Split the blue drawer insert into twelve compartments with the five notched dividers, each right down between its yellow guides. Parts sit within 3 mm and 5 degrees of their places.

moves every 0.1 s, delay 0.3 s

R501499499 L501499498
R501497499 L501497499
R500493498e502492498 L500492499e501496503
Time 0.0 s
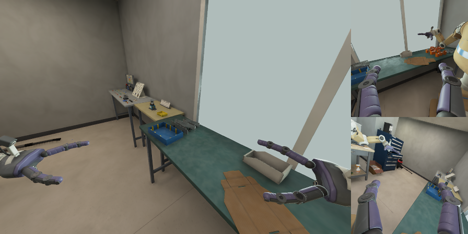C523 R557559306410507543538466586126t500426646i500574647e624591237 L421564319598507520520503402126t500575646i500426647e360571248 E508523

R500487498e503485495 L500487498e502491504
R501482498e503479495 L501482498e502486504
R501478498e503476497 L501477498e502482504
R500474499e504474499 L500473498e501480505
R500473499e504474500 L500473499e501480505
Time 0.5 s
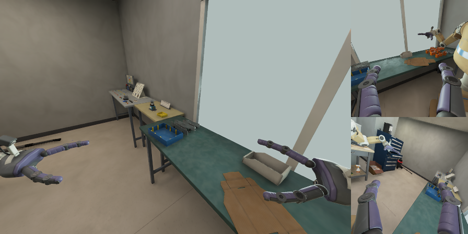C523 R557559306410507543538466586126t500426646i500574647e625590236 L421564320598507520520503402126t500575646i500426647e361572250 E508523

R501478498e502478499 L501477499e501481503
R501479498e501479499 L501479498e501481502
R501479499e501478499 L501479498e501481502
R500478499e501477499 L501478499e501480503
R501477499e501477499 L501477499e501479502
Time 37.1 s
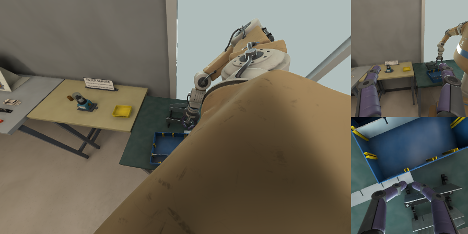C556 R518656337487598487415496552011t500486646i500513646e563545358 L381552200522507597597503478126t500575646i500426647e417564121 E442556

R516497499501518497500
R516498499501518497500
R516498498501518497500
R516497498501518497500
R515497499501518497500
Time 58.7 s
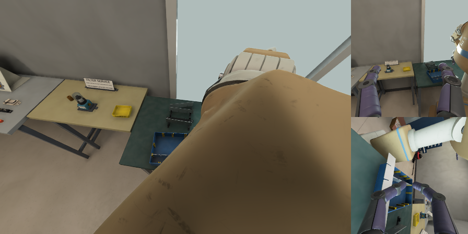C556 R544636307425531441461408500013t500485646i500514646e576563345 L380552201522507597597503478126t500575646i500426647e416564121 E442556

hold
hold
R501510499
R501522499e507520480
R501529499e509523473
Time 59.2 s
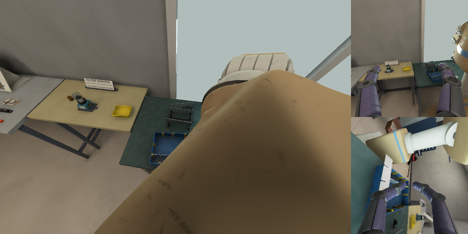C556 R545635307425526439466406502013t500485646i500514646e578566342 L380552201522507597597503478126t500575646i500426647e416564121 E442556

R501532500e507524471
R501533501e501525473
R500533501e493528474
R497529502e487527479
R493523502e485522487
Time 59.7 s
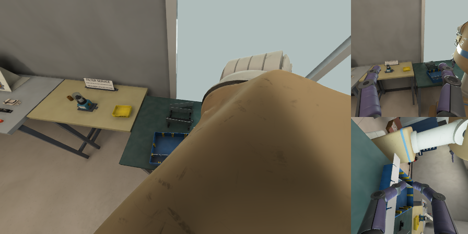C556 R545648306425525439466406503013t500485646i500514646e581578328 L380551201522507597597503478126t500575646i500426647e416564121 E442556

R490515501e488514495
R489508501
R490505501
R490504501
R492502501
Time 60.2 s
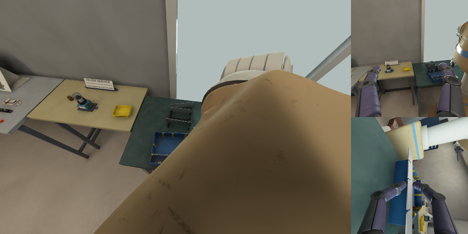C556 R542661307425525439466406502013t500485646i500514646e575589321 L380552201522507597597503478126t500575646i500426647e416564121 E442556

R493502501
hold
hold
R501499500
hold
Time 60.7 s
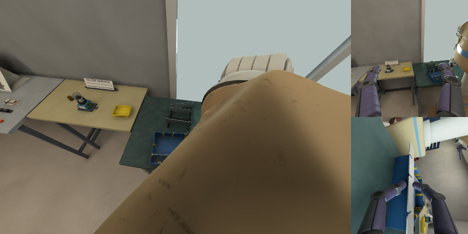C556 R537663307425526439466406502013t500485646i500514646e573590322 L380552201522507597597503478126t500575646i500426647e416564121 E442556

Rt500505500i500496500
hold
Ri500495500
Rt500505500i500495500
Ri500495500
Rt500505500i500495500
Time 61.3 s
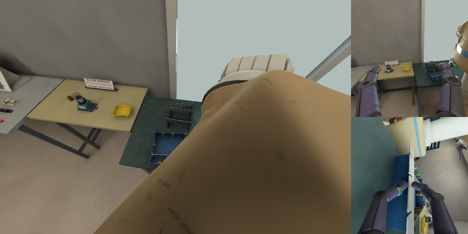C556 R537663307425526439466406502004t500490646i500510646e573590322 L380552201522507597597503478126t500575646i500426647e416564121 E442556

Rt500504498i500494497
Rt500512493i500481490
Rt500520488i500471481
Rt500522487i500469479
Ri500469480
hold
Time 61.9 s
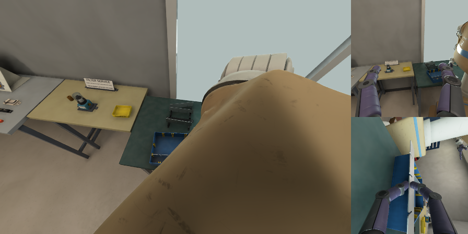C556 R537663307425526439466406502000t500493645i500507646e573590322 L380552201522507597597503478126t500575646i500426647e416564121 E442556

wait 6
R501498500
R501491500
R501484500
R501478500
R499476500500499500500
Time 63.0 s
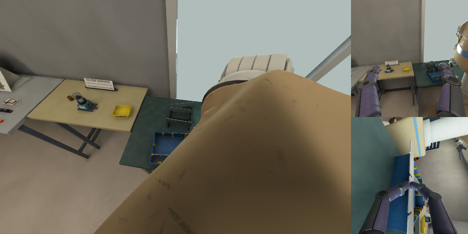C556 R537662307425526439466406502000t500494645i500506645e574588324 L380552201522507597597503478126t500575646i500426647e416564121 E442556

R494474500500499498500e495472539
R491474500499500495500e486464546
R488482501499501490500
R485491501499500486500
R483494500499500484500
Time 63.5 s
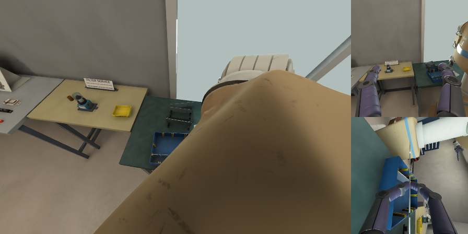C556 R535651307426528439463407502000t500494645i500506646e573574341 L380551201522507597597503478126t500575646i500426647e416564121 E442556

R483495499499499484500
R482495498499499484500e502466511
R481495498499499484500e506472505
R481494499499498484500
R481495500499498485500
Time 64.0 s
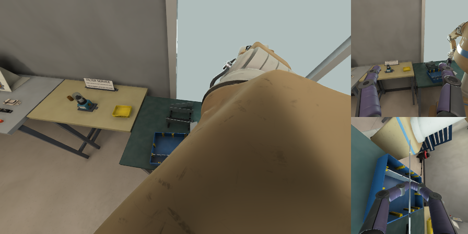C556 R527647308435546440440420504000t500494645i500506646e568554354 L380552201522507597597503478126t500575646i500426647e416564121 E442556

R480495501499499485500
R480495501499500484500
R481496500499500484500
R481496499499499484500
R481496499499499484500
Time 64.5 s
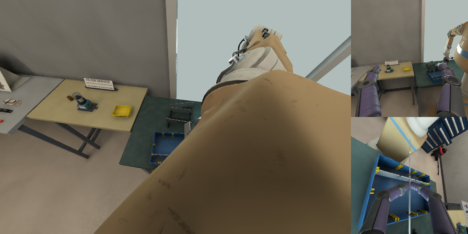C556 R515645308454563438417444505000t500494645i500506646e568546356 L380551201522507597597503478126t500575646i500426647e416564121 E442556

R481496500499500484500
R480496500499500485500
R481496500499499485500
R482496500500499484500
R482496500500500485500
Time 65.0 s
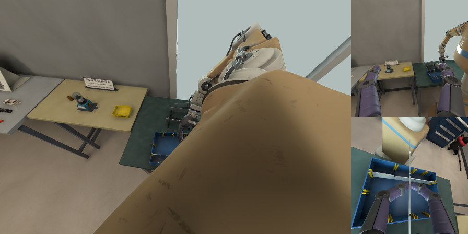C556 R506644308472572437405468505000t500494645i500506646e559550359 L380551201522507597597503478126t500575646i500426647e416564121 E442556

R484497500500500488500
R488497500500500490500
R492497500499500493500
R496498499499500495500
R499499499
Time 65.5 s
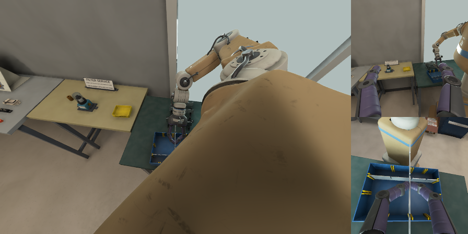C556 R497643308492577436400494505000t500494645i500506646e544555362 L381551200522507597597503478126t500575646i500426647e417564121 E442556

hold
R501499500
Rt500519489i500469480
hold
R502499500500504500500
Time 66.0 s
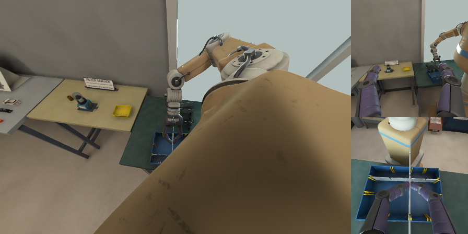C556 R495642308497576436400500505000t500494645i500506646e541556362 L381551200522507597597503478126t500575646i500426647e417564121 E442556

R503500500501508500500
R504500501501512500500
R504500501500516500500
R505500501500517501500
R505500501501517501500
R504500501501517500500
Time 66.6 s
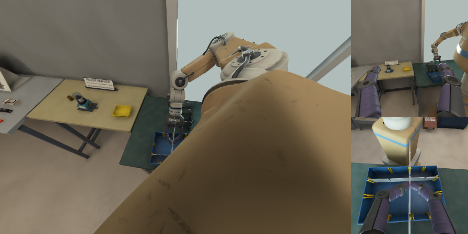C556 R495643308488577437402501519000t500494645i500506646e548554361 L381551200522507597597503478126t500575646i500426647e417564121 E442556

R504501501501517500500
R504501500500518500500
R504500500500518500500
R504500500501517500500
R505500500501517500500
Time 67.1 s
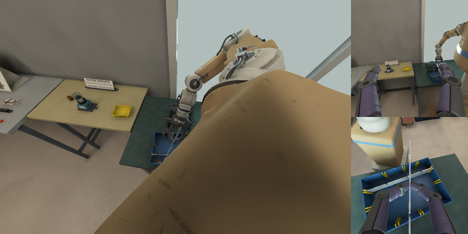C556 R496644309469578446413500550000t500494645i500506646e559551359 L381551200522507597597503478126t500575646i500426647e417564121 E442556

R504500500500517500500
R504501501500517500500
R504501500501517500500
R504500500501518500500
R504500500500517500500
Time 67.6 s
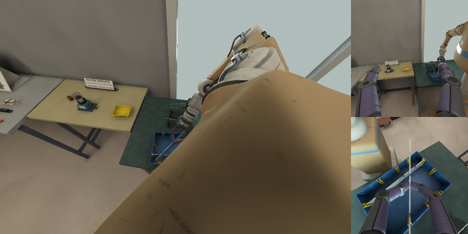C556 R497644310454579459434500575000t500494645i500506646e565549357 L381551200522507597597503478126t500575646i500426647e416564121 E442556

R503500500500517500500
R503501499501517500500
R503501499501517500500
R504500500500517499500
R504500500500517499500e495516497
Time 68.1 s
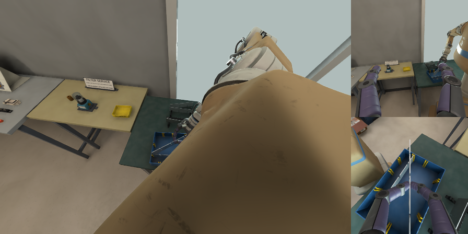C556 R499645310444579477462500593000t500494645i500506646e567551355 L380551201522507597597503478126t500575646i500426647e416564121 E442556

R503500500501517500500
R502501501501516500500
R503501500500513500500
R502502500500510500500
R502505500501507500500
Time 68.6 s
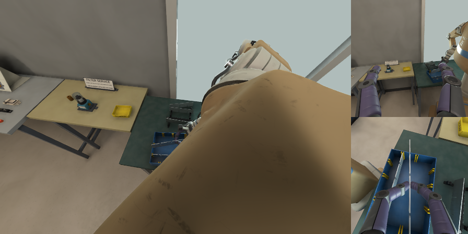C556 R500646311441580496493500600000t500494645i500506646e566560353 L380551201522507597597503478126t500575646i500426647e416564121 E442556

R501507500501504500500
R501504500
hold
hold
R500500499500501499500
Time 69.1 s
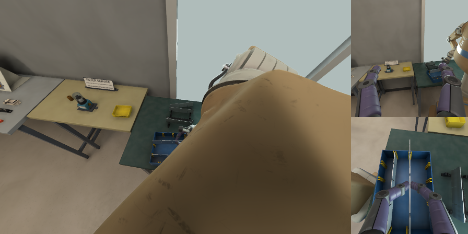C556 R500649311441581504507500600000t500494645i500506646e565567351 L380551201522507597597503478126t500575646i500426647e416564121 E442556

R499502499
R499505500501501499500
R499506501
R499506500
R498506500
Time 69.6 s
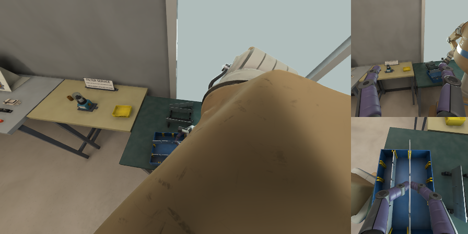C556 R500650311442581505508499600000t500494645i500506646e564569350 L380551201522507597597503478126t500575646i500426647e416564121 E442556

R499509500
R501512500500500501500
R502515500500500504500
R502517500500500505500t500519490i500468479
R503517500500500504500
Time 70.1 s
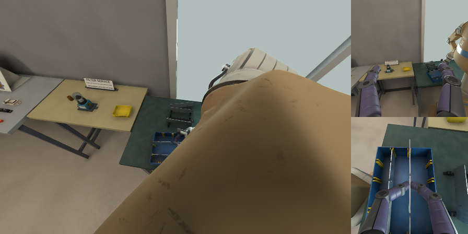C556 R499656311442581506508499600000t500494644i500506646e562572349 L380551201522507597597503478126t500575646i500426647e416564121 E442556

R502516500
R502511499
R502507499
R502503500
hold
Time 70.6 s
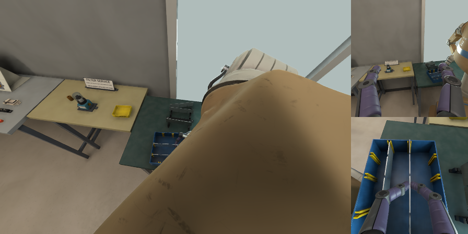C556 R500664311437578506509499600000t500494645i500506646e561577347 L380551201522507597597503478126t500575646i500426647e416564121 E442556

hold
R502500500500500500500t500514492i500475485
R502499500t500505498i500491496
Rt500499500i500501500
R501497500t500497500i500503500
R501488500t500495500i500505500
R501478501500499500500t500487500i500512500
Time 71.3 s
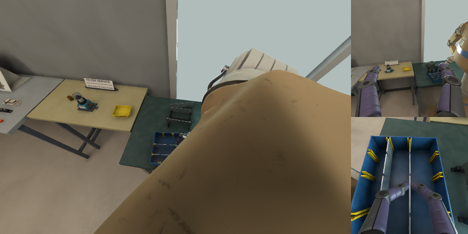C556 R500665311437578506509499600000t500494645i500507646e561577346 L380552201522507597597503478126t500575646i500426647e416564121 E442556

R502476503500493500500
R502480507500487500500t500492501i500508501
R502488509500484500500
R502495510500482500500
R502499511499481500500
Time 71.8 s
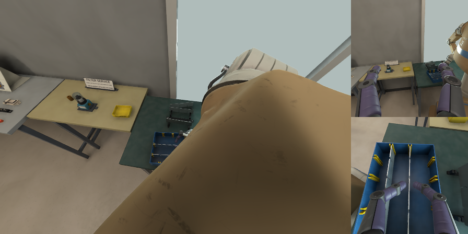C556 R500657312438578502502499600021t500481645i500518646e564567351 L380551201522507597597503478126t500575646i500426647e416564121 E442556

R502499510499482500500
R502499506500489500500
hold
hold
hold
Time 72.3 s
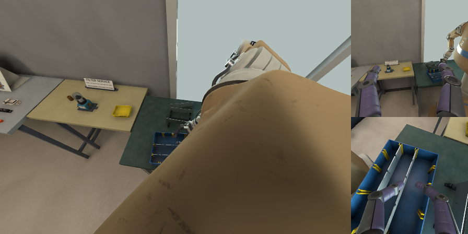C556 R500655317440578482470499595025t500480646i500520647e565556355 L380551201522507597597503478126t500575646i500426647e416564121 E442556

R501499500
R501499502500495500500
R501499506500488500500
R502499510500483499500
R502499511500481499500
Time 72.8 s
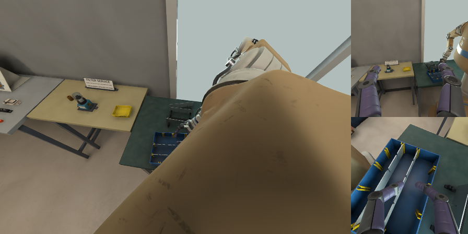C556 R501655317441578481468499595025t500480646i500520647e565555356 L380551201522507597597503478126t500575646i500426647e416564121 E442556

R502499510500481499500
R502499510500481500500
R501499510500481500500
R501499510500481499500
R500499510500482499500e484501506
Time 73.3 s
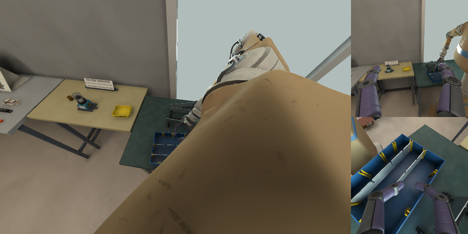C556 R502655322452579462437499578025t500480646i500520647e564551357 L380551200522507597597503478126t500575646i500426647e416564121 E442556

R501499510500481499500
R501499509501481500500
R501499509501481500500
R501499509501481499500
R501499509500481499500
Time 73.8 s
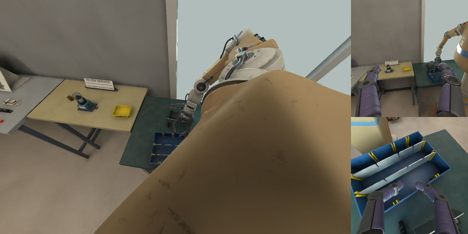C556 R502655327467579449416500554025t500480646i500520647e556552360 L381552200522507597597503478126t500575646i500426647e417564121 E442556

R500499509500481499500
R500500509501481500500
R501500508501481500500
R501499508501481499500
R501499509501481499500
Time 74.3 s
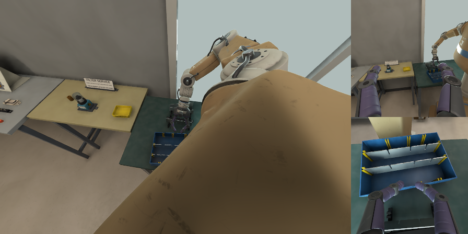C556 R503655332487580441402499521025t500480646i500520647e544555362 L381552200522507597597503478126t500575646i500426647e417564121 E442556

R501499508500481500500
R501499508500481500500
R501499508501481500500
R501499508501481500500e467497497
R501499508501481499500
